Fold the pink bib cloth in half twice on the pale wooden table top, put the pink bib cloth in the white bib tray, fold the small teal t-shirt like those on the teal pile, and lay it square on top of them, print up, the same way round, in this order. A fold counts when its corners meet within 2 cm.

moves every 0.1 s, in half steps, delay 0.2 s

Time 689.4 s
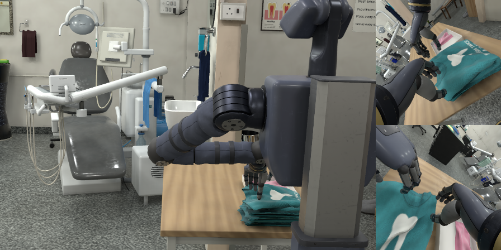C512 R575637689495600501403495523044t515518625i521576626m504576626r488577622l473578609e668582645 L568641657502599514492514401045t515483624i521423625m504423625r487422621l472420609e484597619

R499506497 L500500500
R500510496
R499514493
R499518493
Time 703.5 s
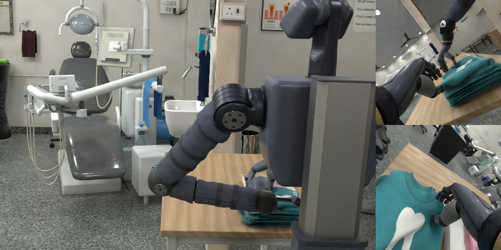C512 R574651687495600501403495523044t515517624i521576625m504576625r488577622l473578609e666589642 L568641644503570571498571430021t515471624i521435625m504435625r487435622l472433609e486614598

L500500500497500501500t500497500i500503500m500503500r500504500l500504500
Rt500500501 L501500503496500500500t500496500i500504500m500504500r500505500l500505500
L501498507491500501500m500504500r500505500l500505500
L502496512485500500500t500496500i500504500m500504500r500503500l500503500
L501494513480500501500t500497499i500501500m501500500e497490518
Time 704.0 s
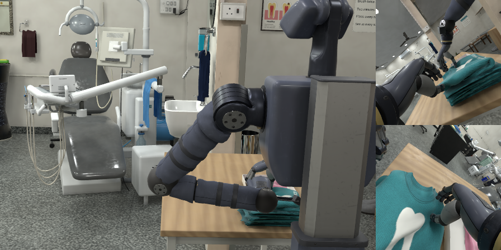C512 R574650687495600501403495523044t515517625i521576625m504576625r488577622l473578609e666589643 L568641644502573568497568427014t515468624i521438625m504438625r487439622l472437609e485614599

L500496515478500502500t501486496i500507498m500503499r500501500
L501496518474500500500t500497499i500502500m500501500
L503494519472500499500t501487496i500507498m500504499
L501494518471500501500t499506503i500498502m500500501
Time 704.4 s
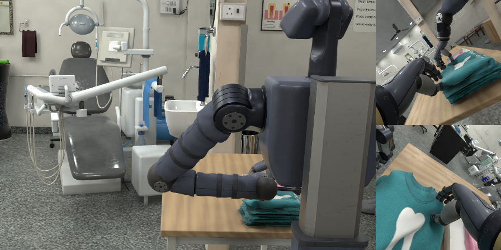C512 R574650687495600501403495523044t515517625i521576625m504576625r488577622l473578609e666589643 L568641647502584555497555416001t516459622i521443624m504441624r487441622l472439609e485611602

L502496516473500502500t500497499i500502499m500501499
L502498516473500502500t499508503i500497501m500499501e505486526
Rt499499500 L502502516471500501500e504484528
L501504518472500499500
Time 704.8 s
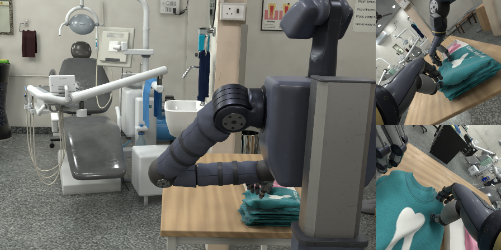C512 R574650687495600501403495523044t515518625i521576625m504576625r488577622l473578609e666589643 L568641650501593536497536407001t516459623i521444624m504442624r487441622l472439609e486609607

L501510518474500500500
L502516516473500502500t500501500
Ri500500501 L501520513474500500500
L500522511478500500500
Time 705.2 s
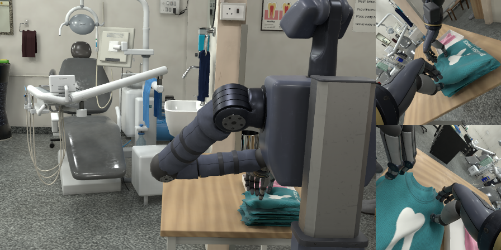C512 R574650687495600501403495523044t515517625i521576625m504576625r488577622l473578609e666589643 L569643652500599516496516401008t515464625i521442625m504441625r487441622l472439609e487607612

L498524504
Rt500500499 L500524500496500500500
L500524500
L500522500
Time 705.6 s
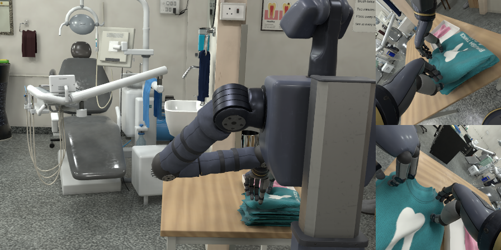C512 R574650687495600501403495523044t515517624i521576626m504576625r488577622l473578609e666589643 L569648653500600505496505400008t515465625i521442625m504441625r487441622l472439609e488607612

Ri500500499 L500516500
L499514502e497498501
hold
Rt500499501
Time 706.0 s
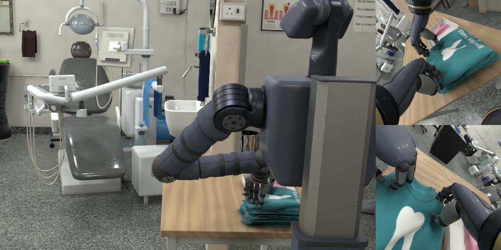C512 R574651687495600501403495523044t515517624i521576625m504576625r488577622l473578609e666589642 L569651653500600505496505400008t515465624i521442625m504442625r487441622l472439609e488607611

hold
Lm500498501
Li501499501
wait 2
R500492500 L498492499m499498501
R500478500 L498478499i500499500m499497501
R502470501 L500470500
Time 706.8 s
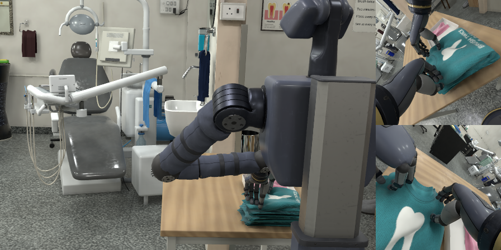C512 R574650687495600501403495523044t515517624i521576625m504576625r488577622l473578609e666588643 L569651653500600505497505400008t515465624i521442626m504442625r487441622l472439609e487607612

R500466500e508478507 L500468500m500499501
R500466500t500501500 L500468500m501501500
R500468500 L500468500
R498468499 L502468501
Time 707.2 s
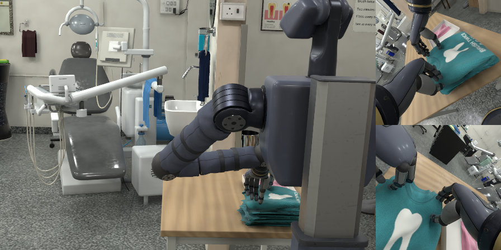C512 R574644687495600502403495523045t515517625i521576625m504576625r488577622l473578609e668584644 L569645653500600505496505400009t515465624i521441626m503440626r487441622l472439609e487606613

R500470500 L500470500
R500482500 L500482500
L500494500
hold
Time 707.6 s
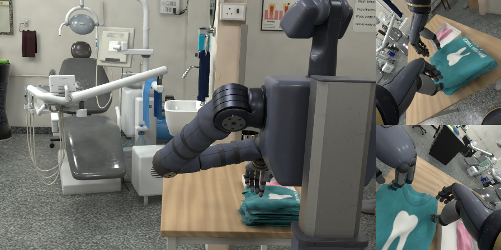C512 R574637688495600502403495523044t515517625i521576625m504576625r488577622l473578609e669582645 L569638653500600505496505400009t515465624i521441626m504441626r487441622l472439609e488604615

hold
hold
R501500498
R505498498t500492500i500508500m500508500r500508500l500509500 L498500499t500508500i500492500m500493500r500492500l500492500
R515496495500504500500t500483500i500517500m500517500r500516500l500515498 L491498501500502500500t500517500i500484500m500484500r500488500l501488500
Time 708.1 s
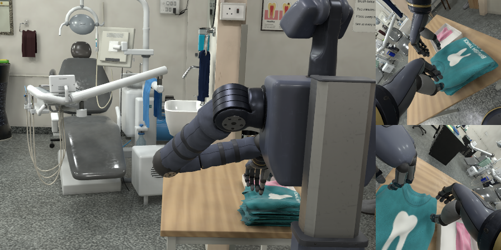C512 R574637687495600501403495523044t515517625i521576625m504576625r488577622l473578609e669582645 L569638653500600505496505400009t515465624i521441626m504441626r487441622l472439609e488604615

R527492492500508500500t500476499i500524500m500521500r500522500l500519495 L484494502500504500500t500524500i500477500m500479500r500476500l499481501
R538490485500510500500t500478499i500520500m500523500r500520500l500515494 L477492504500506500500t500527500i500474500m500477500r500473500l498475499e470478494
R549488481500512500500t500485498l500511495 L471490503500508500500t500527500i500473500m500475500r500477501l499475496e461472490
R557486478500516500500i500506499r500508499l499506497 L464488503500508500500t500523498i500476498m500476500r500479500l501482494e457470485
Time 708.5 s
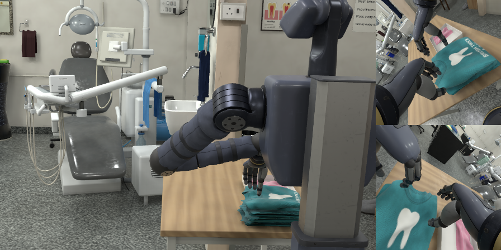C512 R579635686495600502404495527090t515495624i521600625m504598626r488599622l472598605e675581643 L565637654501600505494505400054t515488625i521418626m504420626r487418622l471418610e484602614

R561484477500518500500 L462488504500508500500t500516498m500482499r500486499l502490495
R563482478498516499500l500501499 L461486506500510500500m500490499r500489499l501493496
R563484478498516499500r500501500 L461486506500510500500r500494499l500493496
R563484478500516500500e558482463 L462488504500510500500l499494497
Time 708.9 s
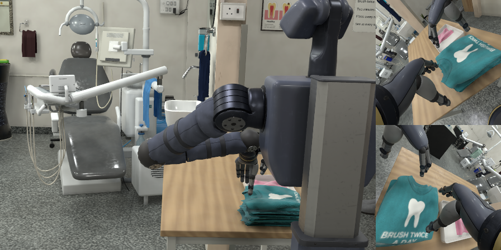C512 R593632681495600502408495539096t515488623i521605625m504606626r487606621l472604603e689579636 L557634655501600505487505401096t515512623i522395624m504395625r487397622l473401605e474595610

R563484478500516500500e554480462 L462488504500508500500
R561482477500518500500e552482458 L461488506500508500500
R561484477498518499500 L461488506500510500500
R563484478498516499500 L461488506500510500500
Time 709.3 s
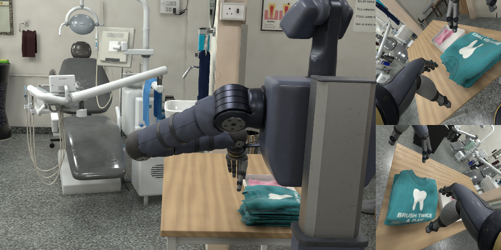C512 R607628676495600503414494551096t515488623i521605625m504606626r487607621l473601604e701575627 L549632656501600505480505402096t515512623i522394624m504394625r487393621l472396602e466587604

R563484478500516500500 L461486506501508498500
R561484477500516500500 L462488504501508498500
R558484478500516500500 L464488503500510500500
R552486482498514499500 L468490504500508500500
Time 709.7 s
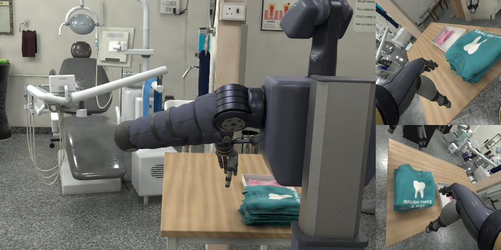C512 R621625671496600504422494562096t515488623i521605625m504606626r487607621l473601604e712571616 L540629657502600505473505404096t515512623i522394624m504394625r487393621l472396602e459578597

R540490486498512499500 L472492504500506500500
R530492491500508500500 L480494502500504500500
R518494492500504500500 L488496502
hold
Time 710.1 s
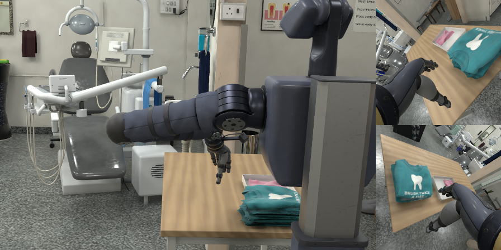C512 R630622668496600504428494569096t515488623i521605625m504606626r487607621l473601604e717567607 L534627658502600505468505405096t515512623i522394624m504394625r487393621l472396602e455573592

L499500502
hold
L500500500
hold
